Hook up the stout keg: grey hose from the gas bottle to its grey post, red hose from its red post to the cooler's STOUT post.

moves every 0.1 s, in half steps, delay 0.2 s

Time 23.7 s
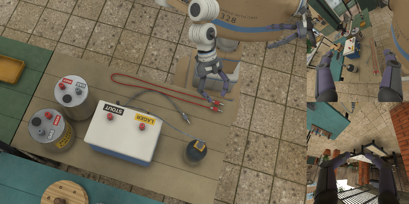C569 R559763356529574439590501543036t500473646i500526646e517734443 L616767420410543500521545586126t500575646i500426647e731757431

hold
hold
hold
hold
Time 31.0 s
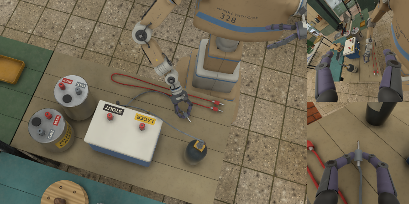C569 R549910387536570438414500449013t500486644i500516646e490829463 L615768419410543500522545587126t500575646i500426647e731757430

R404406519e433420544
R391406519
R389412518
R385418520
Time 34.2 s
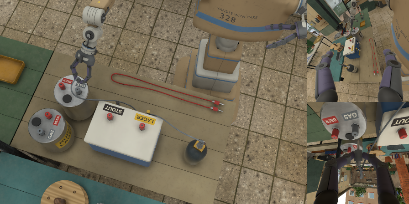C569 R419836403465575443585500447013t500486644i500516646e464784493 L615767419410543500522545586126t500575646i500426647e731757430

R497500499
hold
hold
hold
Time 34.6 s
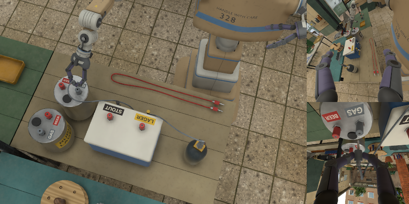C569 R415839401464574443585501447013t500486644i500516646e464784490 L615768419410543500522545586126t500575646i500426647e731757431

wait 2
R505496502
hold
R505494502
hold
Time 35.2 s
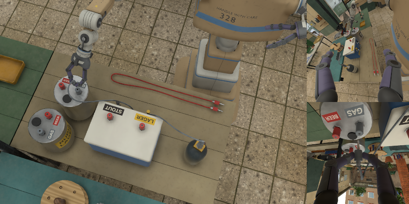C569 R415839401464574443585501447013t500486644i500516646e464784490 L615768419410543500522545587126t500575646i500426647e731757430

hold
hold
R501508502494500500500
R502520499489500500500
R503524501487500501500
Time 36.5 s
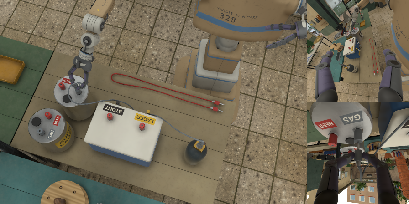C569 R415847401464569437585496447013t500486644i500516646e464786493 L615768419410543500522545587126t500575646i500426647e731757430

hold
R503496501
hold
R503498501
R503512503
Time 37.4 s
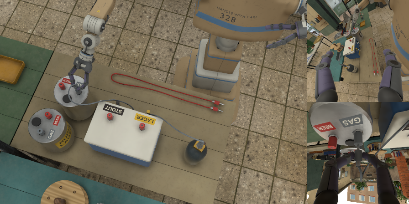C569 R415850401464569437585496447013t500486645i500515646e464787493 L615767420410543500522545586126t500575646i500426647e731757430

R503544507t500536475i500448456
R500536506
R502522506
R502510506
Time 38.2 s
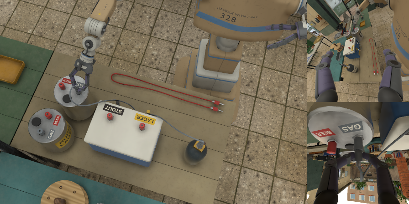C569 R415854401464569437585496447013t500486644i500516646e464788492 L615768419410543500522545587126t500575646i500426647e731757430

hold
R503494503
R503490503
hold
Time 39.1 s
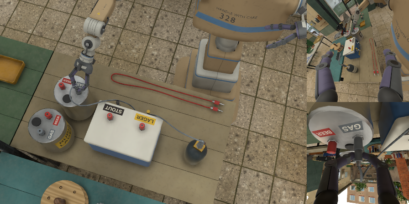C569 R415854401464569438585496447013t500486644i500516646e464788493 L615767419410543500522545586126t500575646i500426647e731757431

Rt500496500i500503500
Rt500491500i500508499
Rt500489501i500509499
Rt500493501i500506500
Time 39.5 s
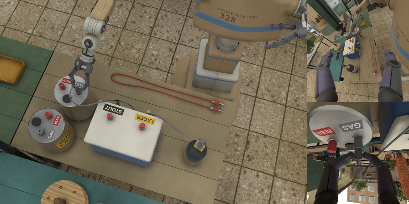C569 R415853401464569437585496447021t500482645i500519647e464788493 L615767420410543500522545586126t500575646i500426647e731757431

hold
R505492507
R511482517
R517466528
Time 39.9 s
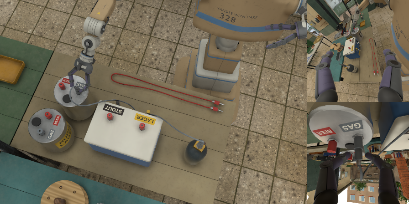C569 R415853401464569437585496447036t500474646i500526647e464788493 L615767419410543500522545587126t500575646i500426647e731757430

R524454538
R529442547
R531432552
R533426556
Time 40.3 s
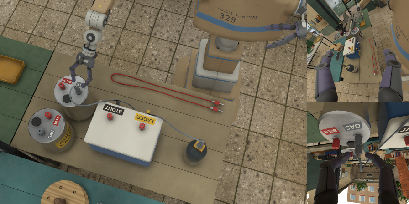C569 R418846407464569437585497447036t500474646i500526647e464784499 L615767420410543500522545586126t500575646i500426647e731757430

R532422554
R530426548
R525430542e512492541
R521440532
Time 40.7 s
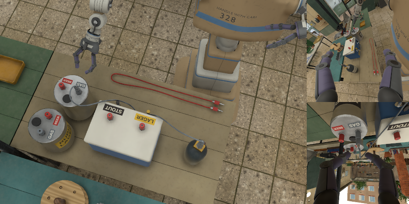C569 R424832417464569437585497447036t500474646i500526647e466778512 L615767420410543500522545586126t500575646i500426647e731757430

R517448528
R512464519
R506480510
hold
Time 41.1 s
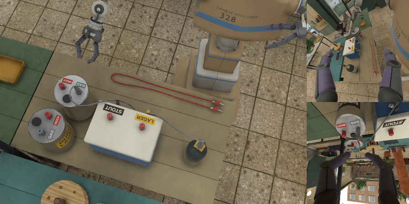C569 R428821424464569437585497447036t500474646i500526647e469776519 L615768419410543500522545586126t500575646i500426647e731757430

R503496501
hold
R517498500
R540502499499500498500
R566506498499504487500
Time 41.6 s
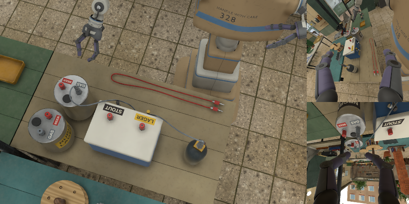C569 R428820424464569437585496447036t500474646i500526647e469776520 L615768419410544500522545587126t500575646i500426647e731757430

R588508495498508473500
R602510492498512458500
R613516492501518444500
R617520490505522436500
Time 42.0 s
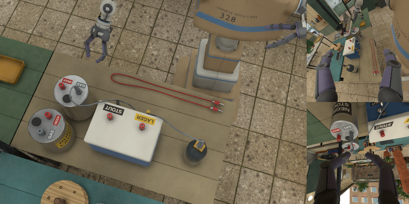C569 R440821423469572438583488445036t500474646i500526647e469776520 L615767420410543500522545586126t500575646i500426647e731757430

R621524491507524431500
R619526491510524432500
R619530491514526432500
R621536491520526432500
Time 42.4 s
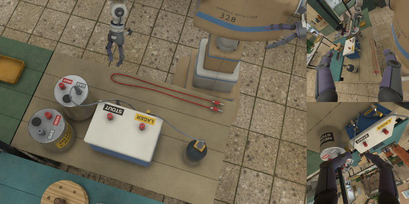C569 R464826421492581442562458433036t500474646i500526647e467776514 L615768419410543500522545587126t500575646i500426647e731757430

R619540490525526434500
R614542489527526438500
R614546489531528438500
R613548492535528441500
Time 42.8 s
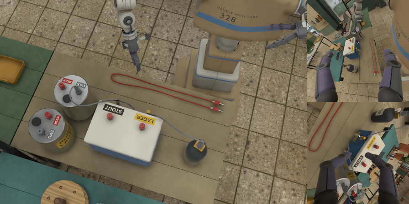C569 R488834419521585452525448419036t500474646i500526647e465779506 L615767420410543500522545586126t500575646i500426647e731757430

R610552491538526444500
R610556491541524447500
R612562490545522450500
R615568491537518462500e514554428
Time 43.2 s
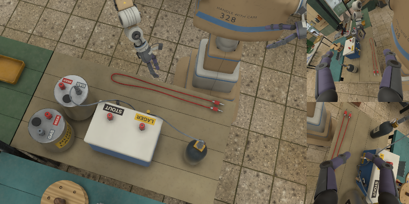C569 R512844417547581465490466407036t500474646i500526647e464784494 L615767419410543500522545586126t500575646i500426647e731756430

R619574491523510476500e521554427
R620578493511506489500e528562431
R620582493
R616586493
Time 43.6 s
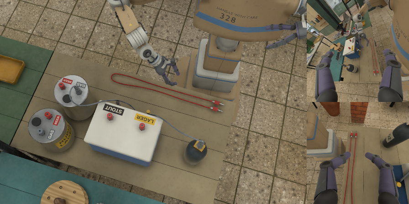C569 R535858415565573479472497404036t500474646i500526647e467795479 L615768419410544500522545587126t500575646i500426647e731757430

R613590492498500501500
R607592492
R600592493
R587586496
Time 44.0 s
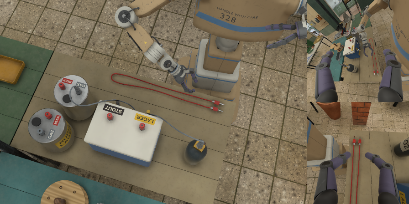C569 R559876414567572480472500404036t500474646i500526647e476810466 L615768419410543500522545587126t500575646i500426647e731757430

R576582496e566558472
R562574495e560546478
R551564497e554540485
R536554499e544532491
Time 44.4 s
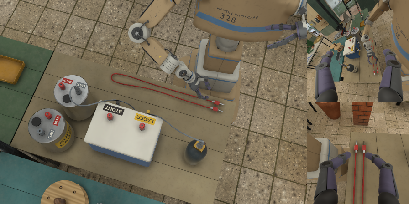C569 R578894412567572480472500404036t500474646i500526647e490825458 L615768419410543500522545587126t500575646i500426647e731757430

R523544499
R513530499
hold
hold
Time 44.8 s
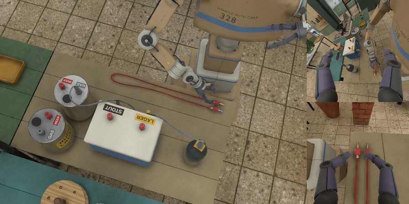C569 R587906411566572480472499404036t500474646i500526647e500832456 L615768419410543500522545587126t500575646i500426647e731757430

hold
R498498501
R501502502t500503501i500496500
R513518499t500509498i500485496
R523536499t500503500i500497500
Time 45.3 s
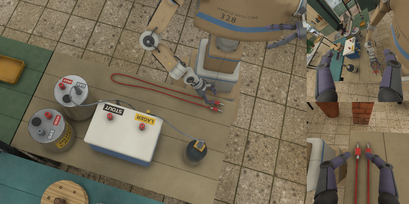C569 R587908411566572479471499404036t500474646i500526647e501833456 L615768419410543500522545586126t500575646i500426647e731757430

R529546497t500511497i500484495
R526546496t500497501i500505501
R520538496i500505501
R514530499
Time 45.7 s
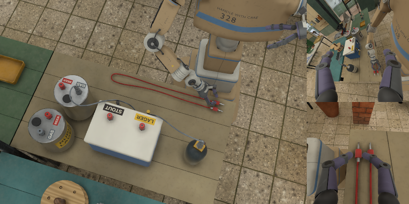C569 R592915410566572479472499404020t500480645i500517645e507836455 L615768419410543500522545587126t500575646i500426647e731757430

hold
R499508503i500503501
hold
hold
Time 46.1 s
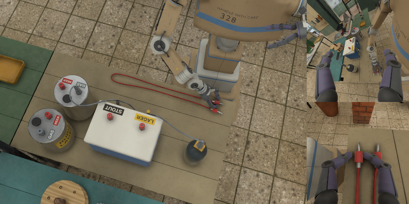C569 R595921410566572479472499404028t500477646i500521646e514839455 L615768419410543500522545586126t500575646i500426647e731757430

R499498503
Rt500501500
Rt500505500i500495500
R496500501
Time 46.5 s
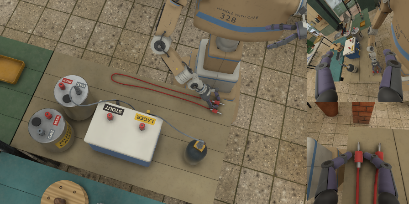C569 R595921410566572479471499404029t500476646i500522646e514839455 L615768419410543500522545587126t500575646i500426647e731757430

R492500501t500505500i500495500
Rt500505500i500495500
Rt500505500i500495500
Rt500505500i500498500
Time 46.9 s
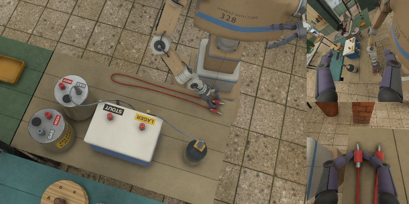C569 R595921410566572479471499404021t500480646i500518647e514839455 L615768419410543500522545587126t500575646i500426647e731757430

R497498499t500516493i500478490
R496484500t500530483i500459473
R496464500t500539473i500448456
R486440501t500533479i500453464e459476495
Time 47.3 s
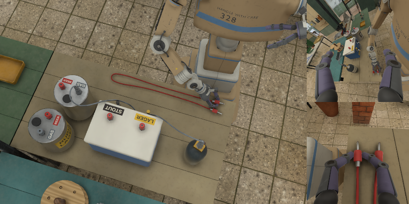C569 R594921410566572480471499404016t500483646i500516647e513839455 L615768419410543500522545587126t500575646i500426647e731757430

R473424502t500526485i500458472e446466494
R448414504t500520490i500465480
R425410502t500521489i500463478
R403408500495498504500t500526486i500459473
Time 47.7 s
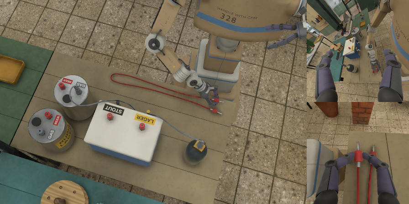C569 R591911409566572479471498404013t500486645i500516646e505835454 L615768419410543500522545587126t500575646i500426647e731757430

R392412500491494510500t500530483i500455468
R382416501486492519500t500533479i500452462
R383422503480490525500t500536476i500449457e428420531
R379424503476488531500e434416535
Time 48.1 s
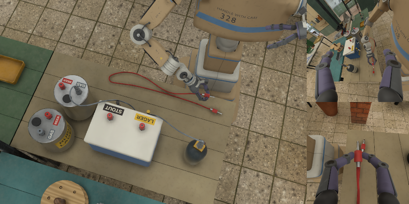C569 R573893409563574477472494404014t500485645i500515646e488823459 L615768419410543500522545587126t500575646i500426647e731757430

R380430500477486535500
R378432501478486537500
R375434500479486539500
R373436501479484540500
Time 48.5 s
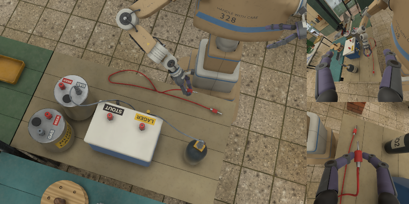C569 R548878409549581469483474405013t500486644i500515646e474807466 L615768420410543500522545586126t500575646i500426647e731757430

R373438501482484542500
R375440500484484541500
R373440501485484543500
R371442501487484544500
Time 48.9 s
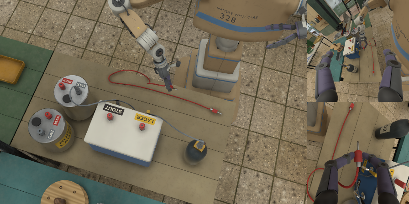C569 R522866409530587461502458409013t500486644i500515646e467794477 L615768420410543500522545586126t500575646i500426647e731757430

R371442501490484545500
R371444500492484544500
R373446499492484544500
R369446500494484545500t500533479i500450460
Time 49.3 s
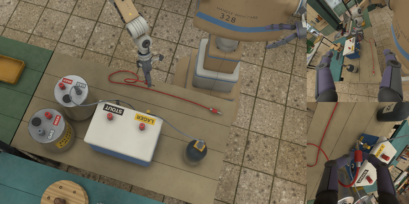C569 R496854409508589455526454415013t500486644i500515646e465787487 L615767420410543500522545586126t500575646i500426647e731757430

R371450501496486545500i500450459
R369450500497486546500t500535477i500448456
R371454500499486546500
R373456499501488545500
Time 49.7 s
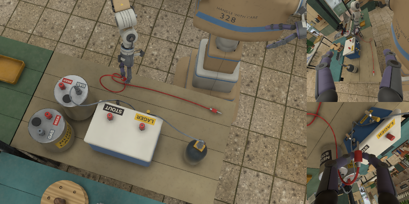C569 R468844408487586450548462421013t500486645i500515646e464783494 L615767419410543500522545587126t500575646i500426647e731757430

R371458500503488546500
R371462500504490543500
R368464498504492542500
R373472499504494531500
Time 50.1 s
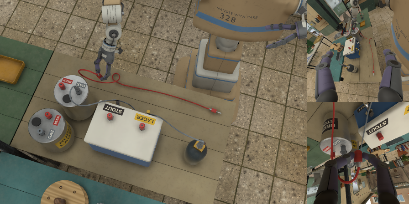C569 R441835408466579449565480427013t500486644i500515646e464782497 L615767419410543500522545586126t500575646i500426647e731757430

R376478497503496523500
R389488497501498513500
R402500496e501502454 Le499500498
R425518495
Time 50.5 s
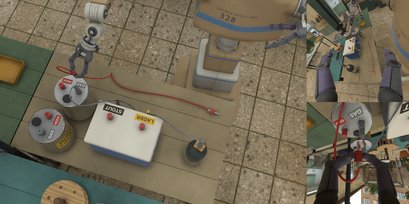C569 R414830408453572449571497430013t500486644i500515646e464782495 L615767420410543500522545586126t500575646i500426647e731757430

R447530495
R471538497
R490534497
R500520500t500533479i500450459
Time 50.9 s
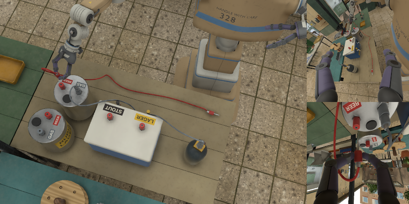C569 R397833407452571449572499430013t500486644i500515646e465783486 L615768419410543500522545587126t500575646i500426647e731757430

Rt500528484i500455467
Rt500523489i500461475
Rt500517492i500468482
R503496501501500502500t500515494i500471485
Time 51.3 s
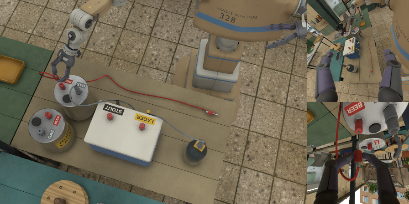C569 R395838407451571449572499430013t500485645i500515646e465785485 L615767420410543500522545586126t500575646i500426647e731757431

hold
hold
hold
R504510500496500500500t500518492i500472485
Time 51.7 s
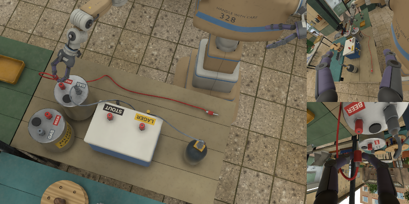C569 R395838406451570449572500430014t500484645i500515646e465785484 L615767419410543500522545586126t500575646i500426647e731757430

R504524500
R503530503496500500500
R503526503496500500500
R503518503
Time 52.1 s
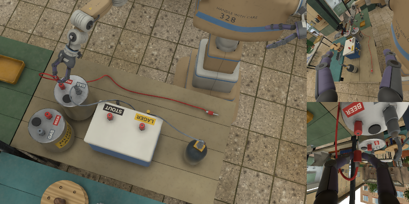C569 R395841406451570448572498430014t500484646i500515646e465786485 L615768420410543500522545586126t500575646i500426647e731757430

R503514503498500501500
R503510503
R503510503
R503508501
